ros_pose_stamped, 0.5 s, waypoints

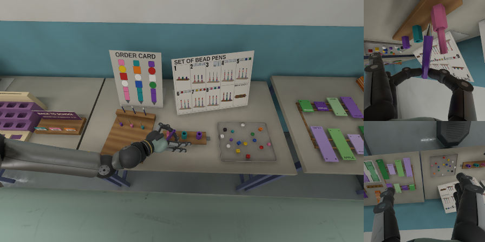R 392 -501 536, 0 0 -100, 0 100 0, 126, tips 0 -75 145, 23 74 147, 0 74 147, -23 74 147. L 444 47 134, 66 -59 -46, 73 65 21, 9, tips 0 16 129, 23 -91 139, 0 -11 130, -23 -83 143. Base. Head 2 59. Camera 121 2 763, 52 2 -85, 4 -100 0
right_pose: {position: {x: 0.3917, y: -0.5006, z: 0.5364}, orientation: {x: 0.000, y: -1.000, z: -0.001, w: 0.001}}
right_gripper: {position: 0.1261}
right_thumb: {thumb_x: 0.0000, thumb_y: -0.0753, thumb_z: 0.1451}
right_index: {index_x: 0.0230, index_y: 0.0736, index_z: 0.1467}
right_middle: {middle_x: 0.0000, middle_y: 0.0736, middle_z: 0.1467}
right_ring: {ring_x: -0.0230, ring_y: 0.0736, ring_z: 0.1467}
left_pose: {position: {x: 0.4444, y: 0.0472, z: 0.1344}, orientation: {x: 0.397, y: 0.756, z: -0.124, w: 0.505}}
left_gripper: {position: 0.0093}
left_thumb: {thumb_x: 0.0000, thumb_y: 0.0156, thumb_z: 0.1286}
left_index: {index_x: 0.0230, index_y: -0.0911, index_z: 0.1387}
left_middle: {middle_x: 0.0000, middle_y: -0.0114, middle_z: 0.1304}
left_ring: {ring_x: -0.0230, ring_y: -0.0825, ring_z: 0.1430}
base: {forward: 0.0000, left: 0.0000, turn_left: 0.000}
head: {pan: 0.035, tilt: 1.023}

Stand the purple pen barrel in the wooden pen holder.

right_pose: {position: {x: 0.3920, y: -0.5024, z: 0.5356}, orientation: {x: 0.000, y: -1.000, z: -0.001, w: 0.000}}
left_pose: {position: {x: 0.4792, y: -0.0732, z: 0.1560}, orientation: {x: 0.189, y: 0.672, z: -0.192, w: 0.690}}
left_gripper: {position: 0.0000}
left_thumb: {thumb_x: 0.0000, thumb_y: 0.0125, thumb_z: 0.1266}
left_middle: {middle_x: 0.0000, middle_y: -0.0066, middle_z: 0.1282}
base: {forward: -0.0002, left: -0.0001, turn_left: 0.000}
